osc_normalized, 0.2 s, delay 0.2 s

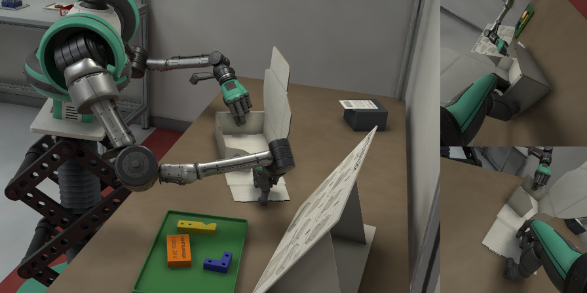R 484 -236 0, -2 10 -99, -7 99 10, 32, tips 16 14 107, 16 79 107, 6 44 74, -10 40 66, -21 39 59. L 460 142 45, 36 -19 -91, -8 97 -23, 7, tips 14 -34 124, 21 -55 122, 5 -57 122, -10 -42 65, -21 -39 60. Base. Camera 295 -1463 748, 6 90 -44, 100 -5 4

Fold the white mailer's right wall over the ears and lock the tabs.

[0.011, 0.019, -0.003, -0.007, -0.016, 0.000, 0.37, 0.000, 0.000, 0.000, 0.000, 0.000, 0.000, 0.000, 0.000, 0.000, 0.000, 0.000, 0.000, 0.000, 0.000, 0.000, 0.000, 0.000, 0.000, 0.000, 0.000, 0.000, 1.00, 0.000, 0.000, 0.000, 0.000, 0.000, 0.000, 0.000, 0.000, 0.000, 0.000, 0.000, 0.000, 0.000, 0.000, 0.000, 0.000, 0.000, 0.000]
